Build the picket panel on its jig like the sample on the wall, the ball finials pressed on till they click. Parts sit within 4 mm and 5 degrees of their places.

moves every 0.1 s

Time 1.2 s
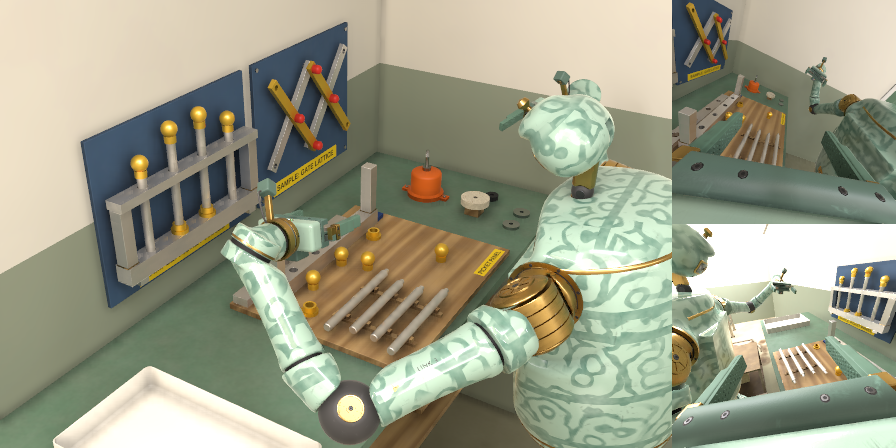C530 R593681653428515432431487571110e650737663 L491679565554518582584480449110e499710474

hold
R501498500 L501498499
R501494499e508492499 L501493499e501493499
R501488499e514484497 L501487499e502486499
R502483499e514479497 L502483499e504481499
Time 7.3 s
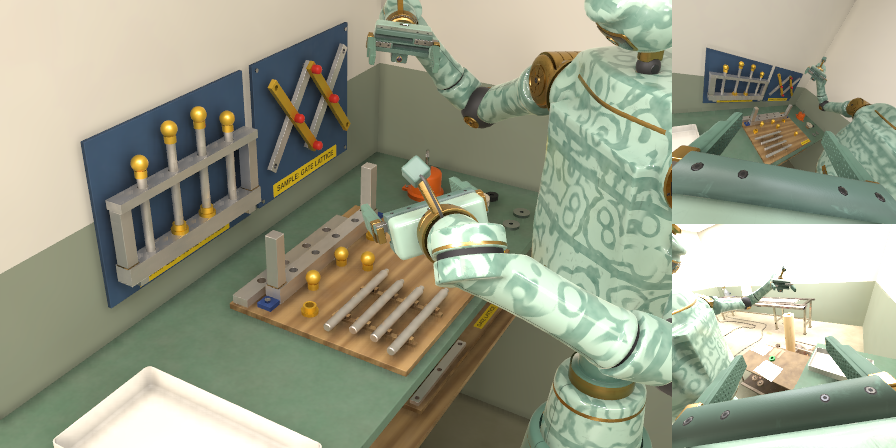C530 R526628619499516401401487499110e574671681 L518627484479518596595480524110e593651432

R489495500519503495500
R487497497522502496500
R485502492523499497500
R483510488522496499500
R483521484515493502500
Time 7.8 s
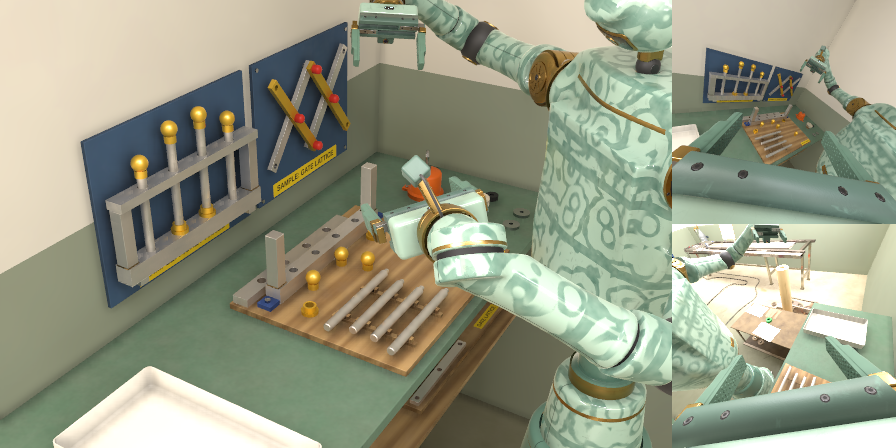C530 R518629616501556417400495495110e573634690 L518627484479518596595480524110e593651432

R483530481507491505500
R483538479498491508500
R483543480490492510460
R483544485484497512460
R483543490480502514460
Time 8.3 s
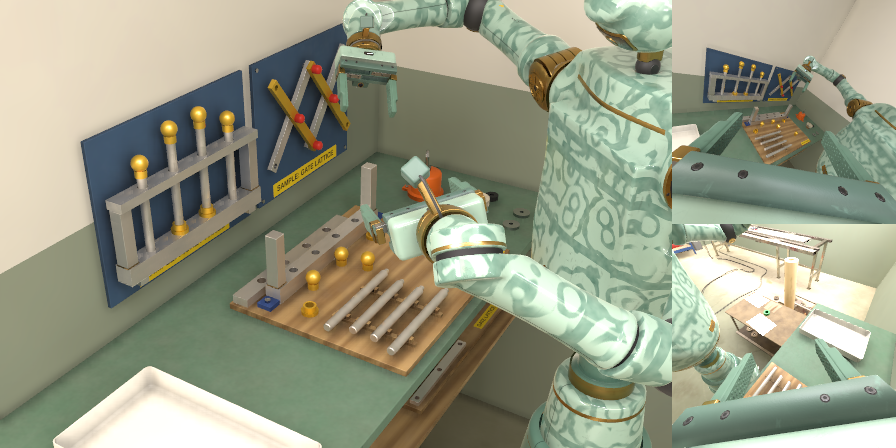C530 R508649606504551414404479483070e570622688 L517627484479518596595480524110e593651432

R482542496480509516480
R479541503482516515500
R477538509485521513500e525559504
R476538514487525511500e529560499
R477539520491528508500
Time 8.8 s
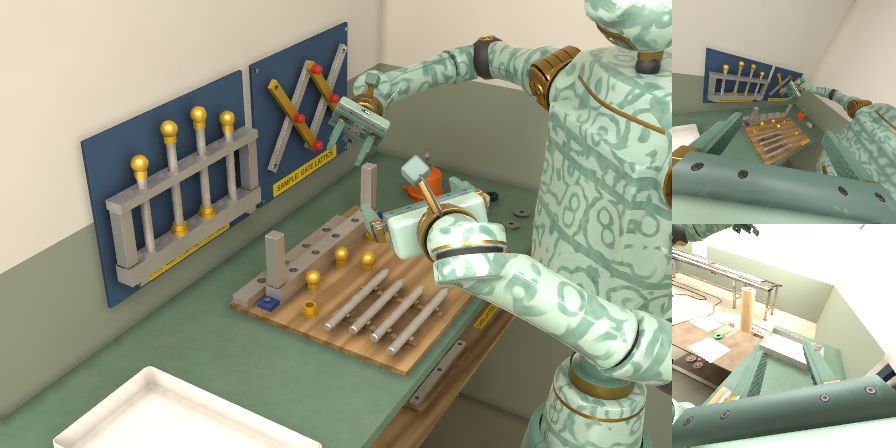C530 R497671608467520408413455522050e580651690 L518627484479518596595480524110e593651432

R478540523493530505500
R480541525495531501500
R483544526497532498500
R487546524497531494500
R490547521497530491500
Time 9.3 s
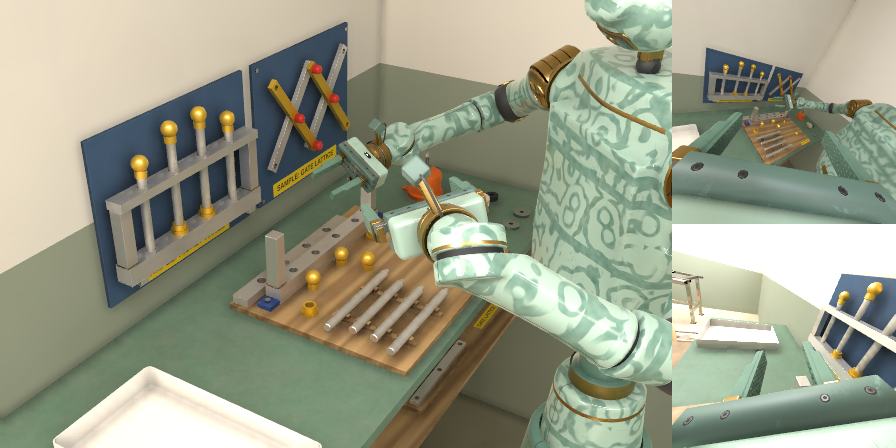C530 R486694621422514439439458568050e593672684 L518627484479518596595480524110e593651432

R493548517496529488500
R496548511495528486500e494514491
R498547503494526483500e488516488
R500545494493525481500e484521483
R502542484492522479500e482527476
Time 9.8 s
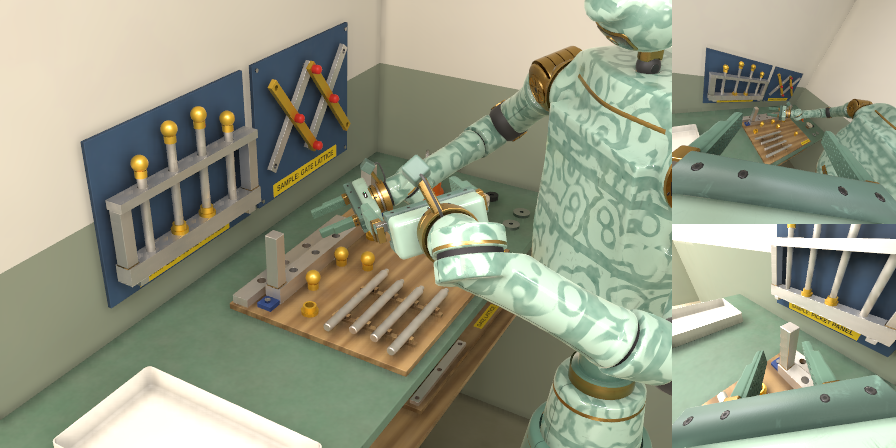C530 R483720624409535480472479594050e589682677 L518627484479518596595480524110e593651432

R502537476491519480500e484530470
R502532474491515483500e486529467
R502528476492511486500e490525469
R502523481494507490500
R501518487496505494500
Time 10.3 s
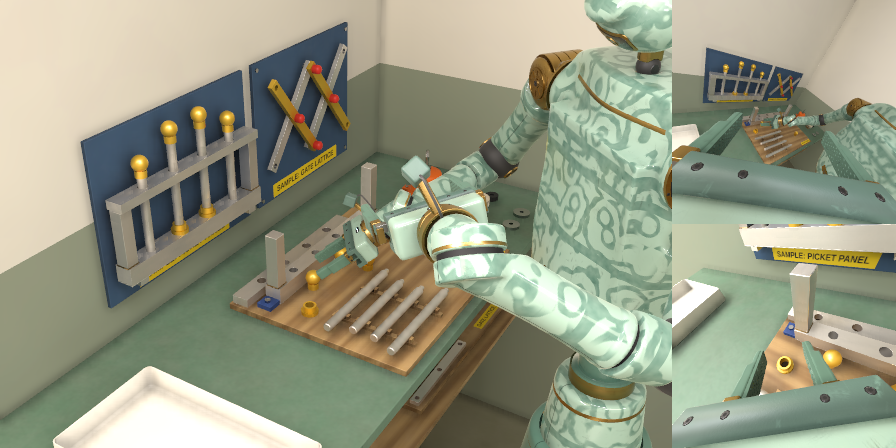C530 R484737611420560495493499600050e583696661 L518627484479518596595480524110e593651432

R500512495
R500507499500500499500
R501503500
R500501500
R500500500
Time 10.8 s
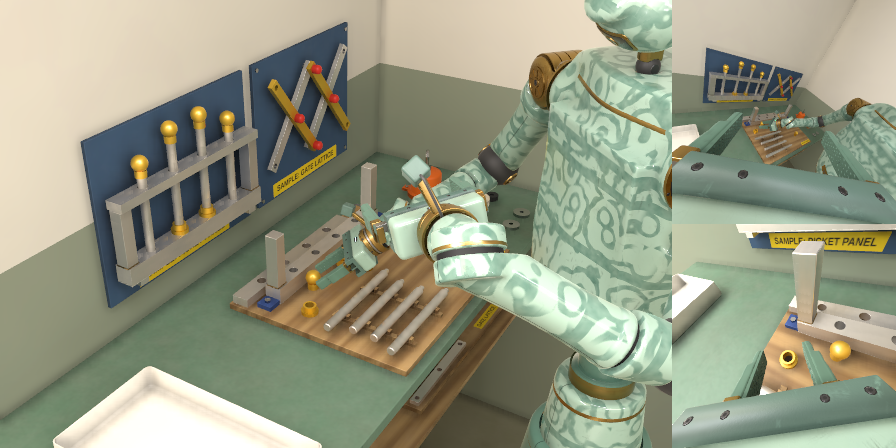C530 R484742610421562496495500600050e582698658 L518627484479518596595480524110e593651432

hold
hold
hold
R497509500499501500500
R493519499
R490525499
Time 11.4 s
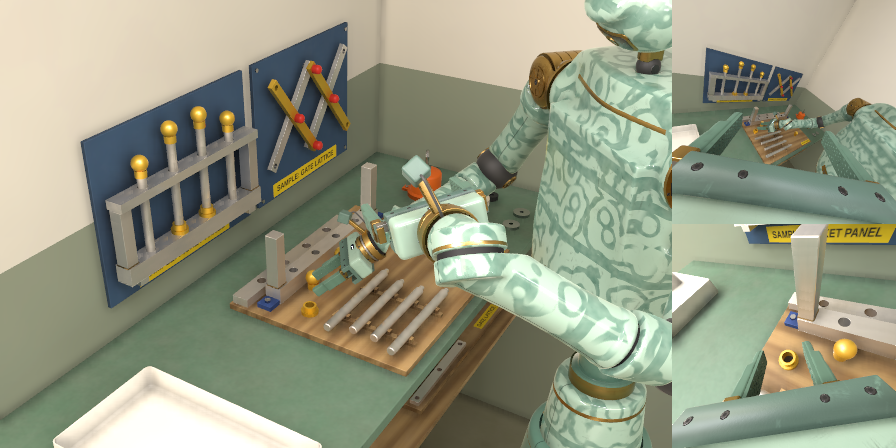C530 R482747609421562496496501600050e581699656 L518627484479518596595480524110e593651432

R489527499499500500500
R491525499
R494520499
R497513500
R499506500
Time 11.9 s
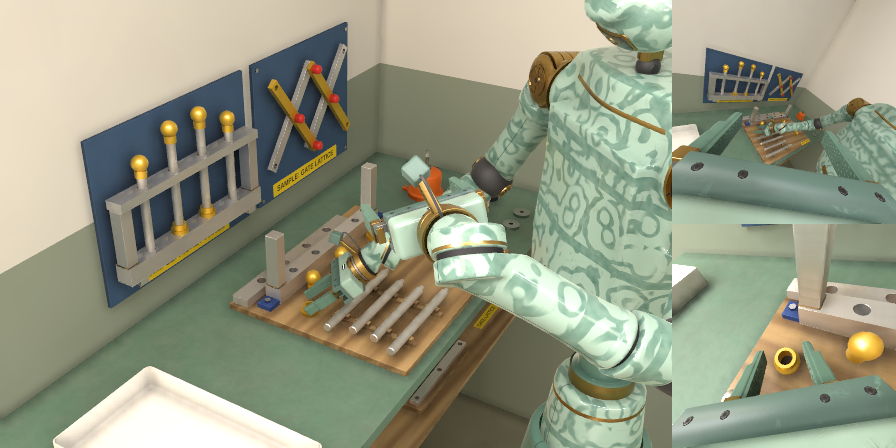C530 R478758609421562495496502600050e578701650 L518627484479518596595480524110e593651432

R500503500
R500501500
R500500500
R500500500500500500460
R500500500500500500460
R501500500500500500460
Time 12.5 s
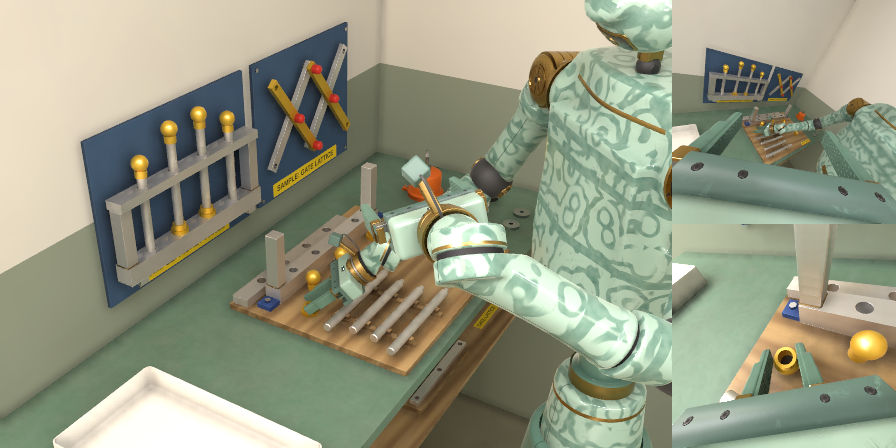C530 R478759609421562495496502600028e578702650 L518627484479518596595480524110e593651432

R501500501500500500490
R500500501500500500490
R500500500500500500490
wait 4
R501489503500501500500
R501479508500502500500
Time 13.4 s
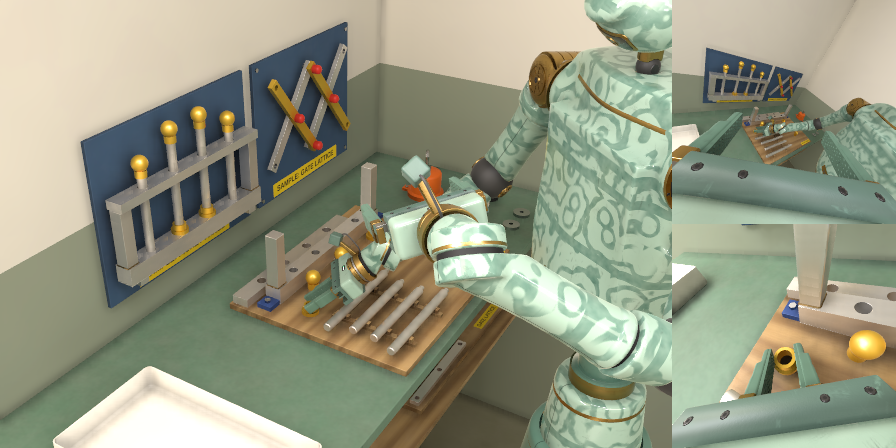C530 R478757609421561496496502600028e578701651 L518627484479518596595480524110e593651432

R501472517500504500500e505493514
R501469527500506500500e507492517
R503473536500508500500
R503478544500510500500
R503484549500510500500
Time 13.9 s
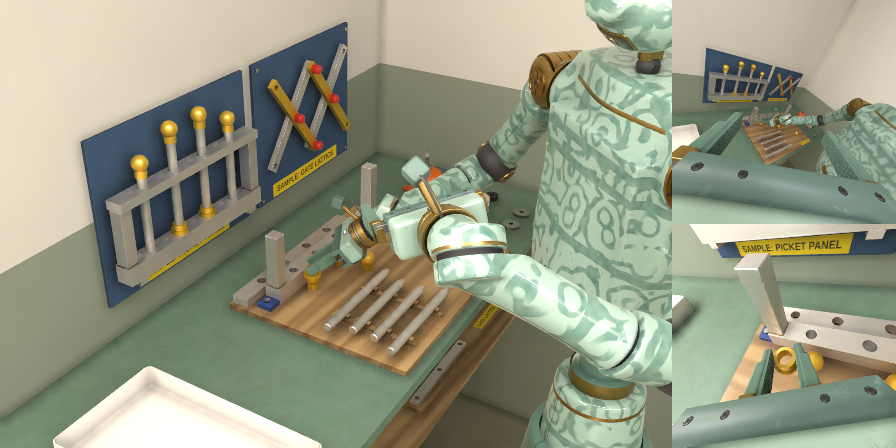C530 R479743626422562506509502600028e582696661 L518627484479518596595480524110e593651432

R504491550500510500500
R504499550500510500500
R504506547500510500500
R504511538501508500500e508499503
R503513527501506500500
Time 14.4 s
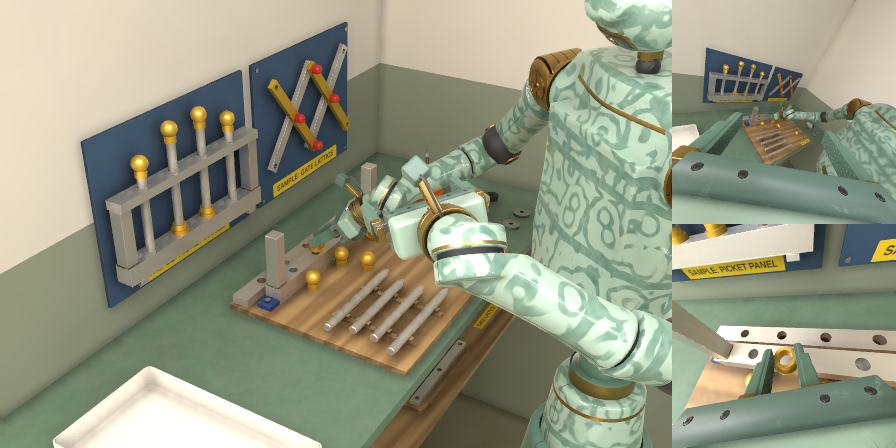C530 R480744651424562519526502597028e586690669 L518627484479518596595480524110e593651432

R502510514
R501506505
R501503501
R500501501
hold
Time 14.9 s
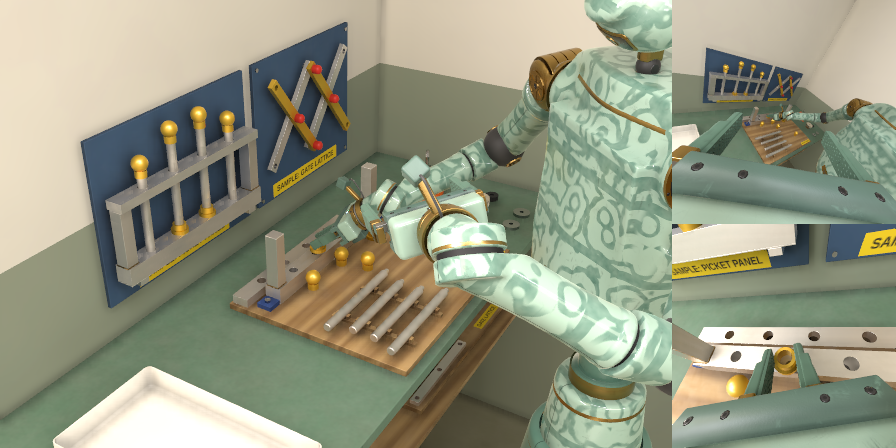C530 R481747655425562521529502596028e587691668 L518627484479518596595480524110e593651432

hold
hold
R499501500
R497503501
R497504501
R498504501
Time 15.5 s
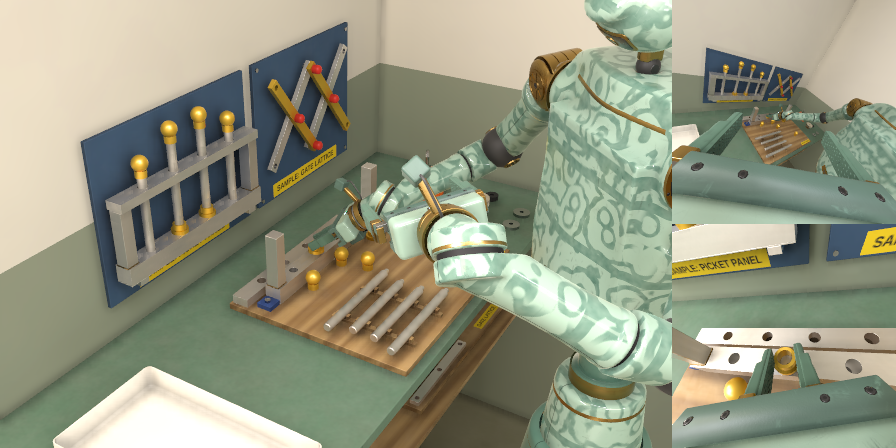C530 R480748656425562521529502596028e586692668 L518627484479518596595480524110e593651432

R499503501
R500501500
hold
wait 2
R500500500500501500524
hold
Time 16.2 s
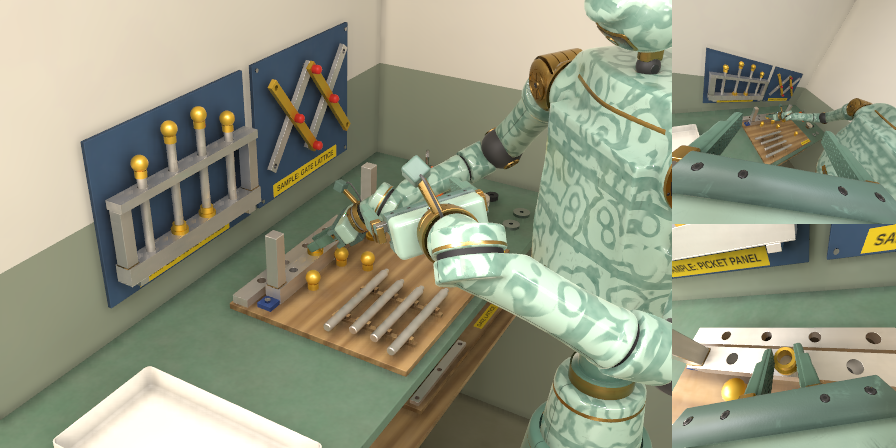C530 R479749656425562522529501596039e585692667 L518627484479518596595480524110e593651432

R500500500
hold
R503496500
R509490499
R517487502500502500500
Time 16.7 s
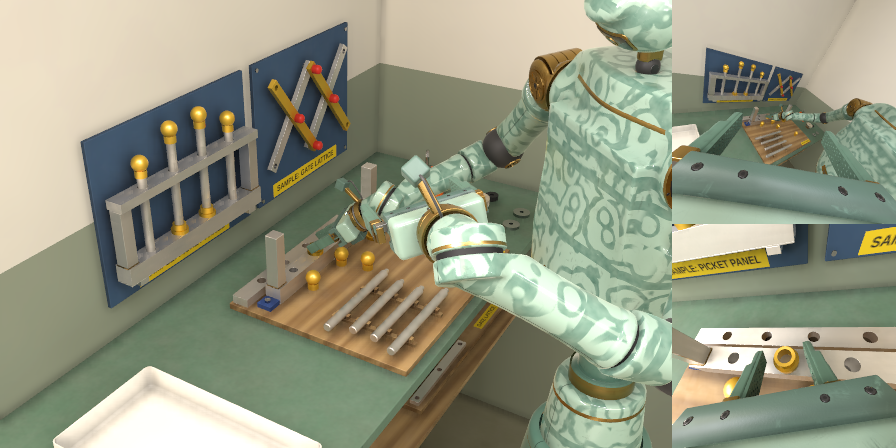C530 R481747656425562522529501596052e587691668 L518627484479518596595480524110e593651432

R527487508500506500500
R535490514500509500500
R541495521500512500500e537500502
R545499529500514500500e540500499
R545501533500514500500
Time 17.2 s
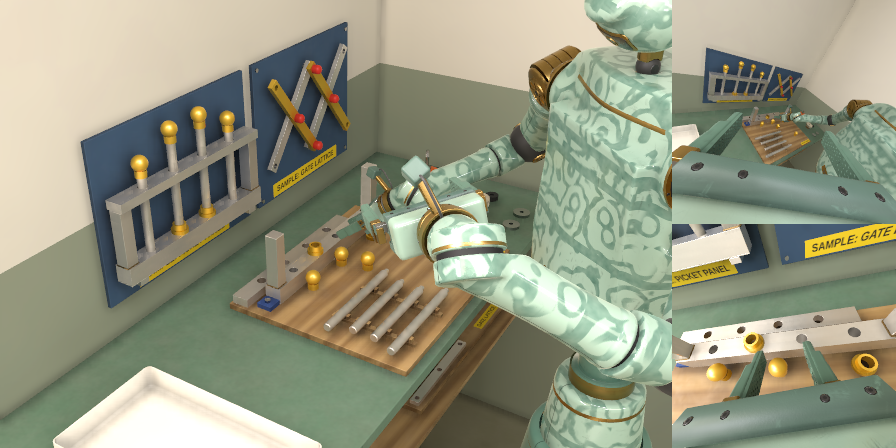C530 R501743665430562535546502589052e604690671 L518627484479518596595480524110e593651432

R542501535500514500500
R539502537500514500500
R532504535501513500500
R521507530501510500500
R512507521500507500500
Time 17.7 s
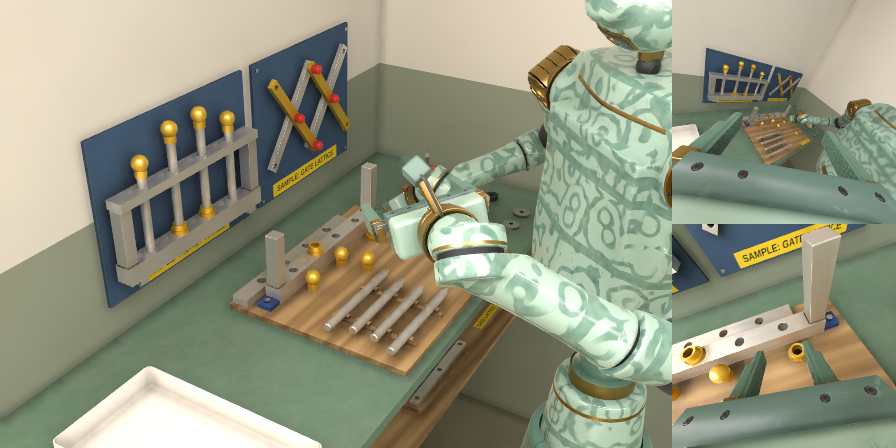C530 R519745684440562550565502576052e618686671 L518627484479518596595480524110e593651432

R505506511
R500504504
R499502501
R500501500
hold
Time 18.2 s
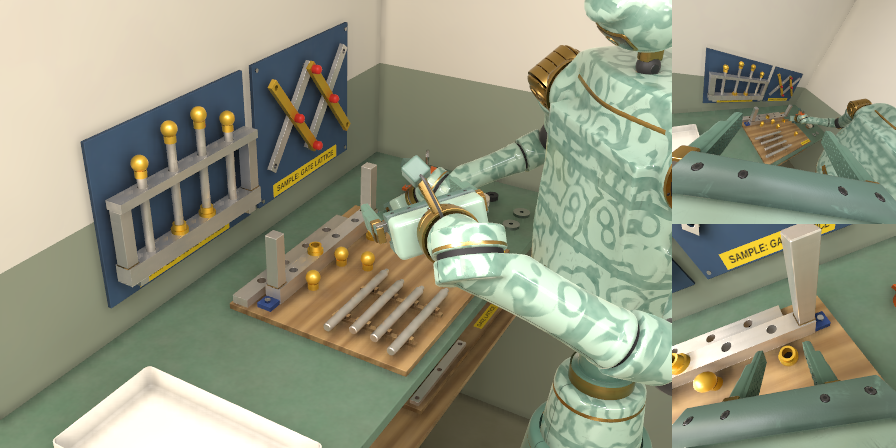C530 R520747687442563552567502574052e618687671 L518627484479518596595480524110e593651432

hold
hold
R497506503
R493513507
R491517508501500500500
R492519507
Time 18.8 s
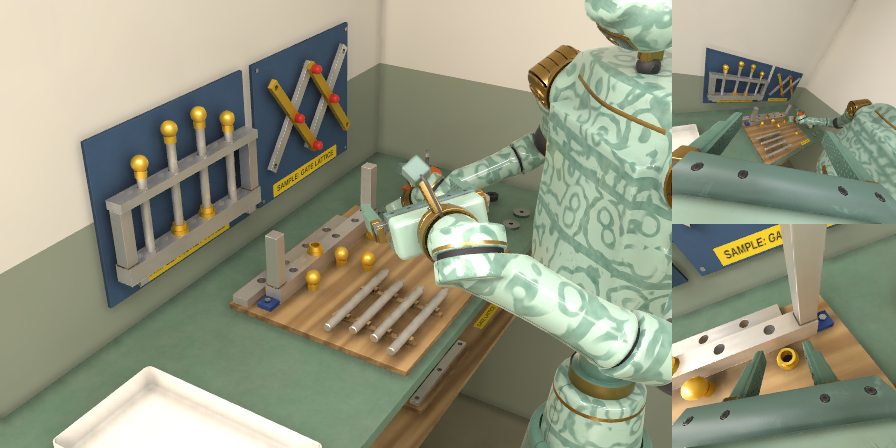C530 R517752689442562552567501574052e615689670 L518627484479518596595480524110e593651432

R494517505
R496514504
R498509502
R500505501
hold
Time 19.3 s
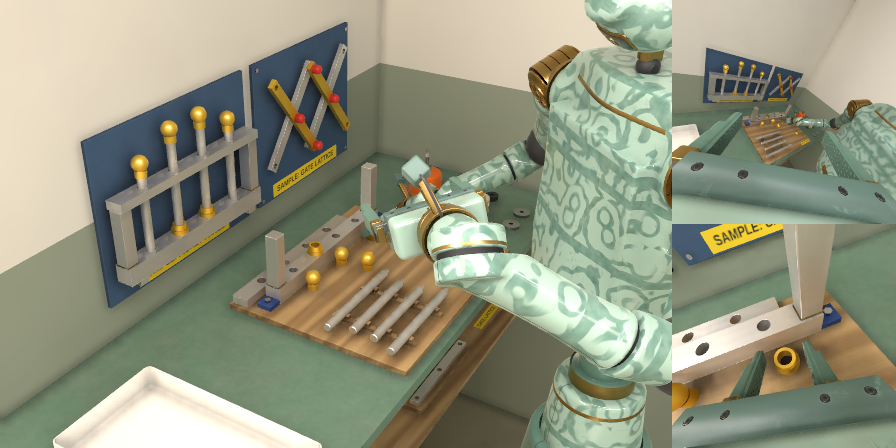C530 R515759691442562552567501574052e611691669 L518627484479518596595480524110e593651432

R500500500
R500500500500501500460
R500500500500501500460
R500500500500500500469
hold
hold
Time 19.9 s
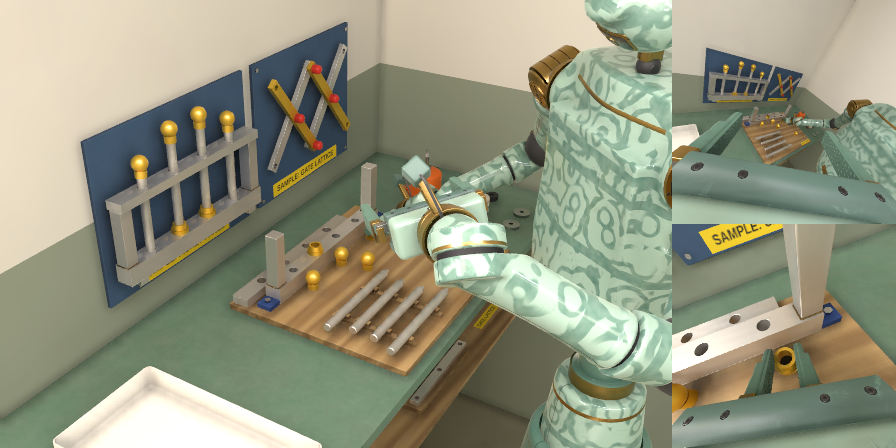C530 R515759691442562553568501573027e610692668 L518627484479518596595480524110e593651432

hold
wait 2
R500490498
R498480495500499500500
R493474489500497500500
R489473481500495500500
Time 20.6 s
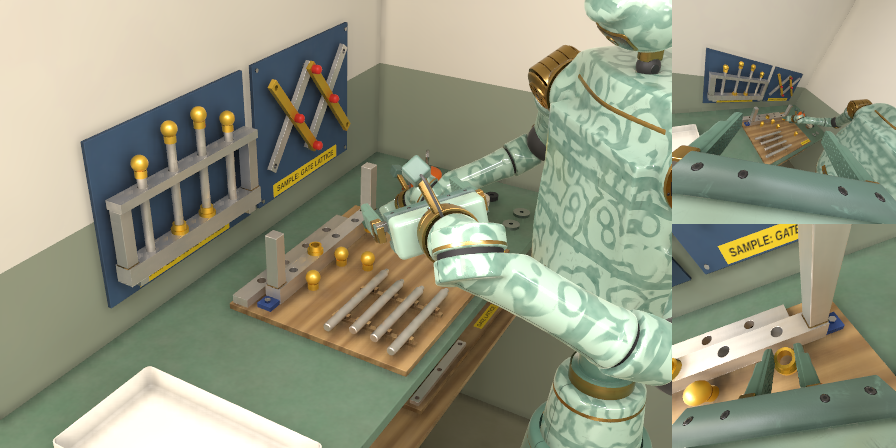C530 R513751687440562551565501576027e612689671 L518627484479518596595480524110e593651432

R481475476500494500500e493500502
R474481474500494500500
R467490477500493501500
R465498483500493501500
R470503491500494500500
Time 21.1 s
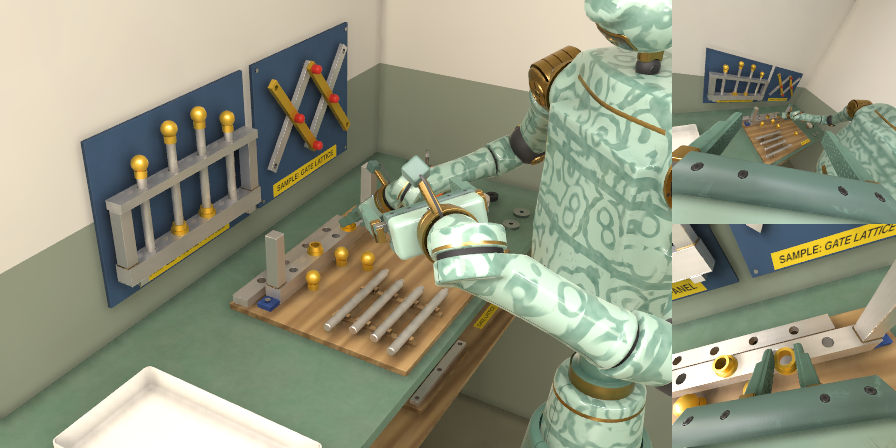C530 R497744675434562543556501583027e602691670 L518627484479518596595480524110e593651432

R478506496499496500500
R488506499499498500500
R496504500500499500500
R499502501
hold
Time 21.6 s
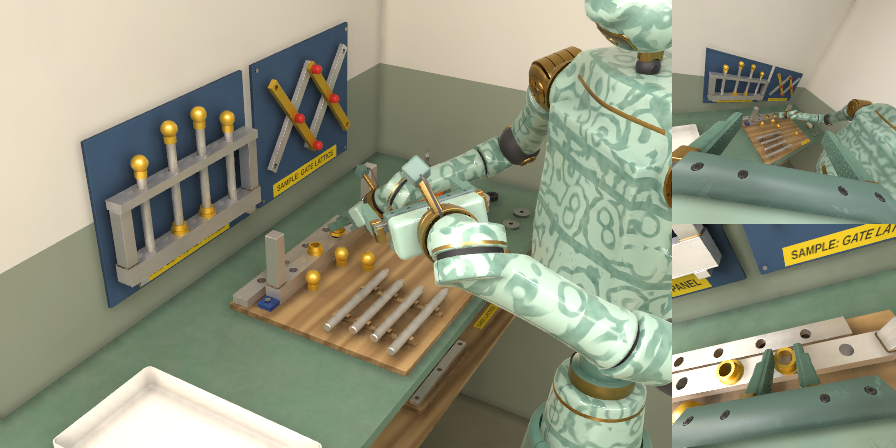C530 R492747675433562541553501585027e596691670 L518627484479518596595480524110e593651432

R500500500
hold
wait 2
R499503500500499500500
R498505501
R499505501
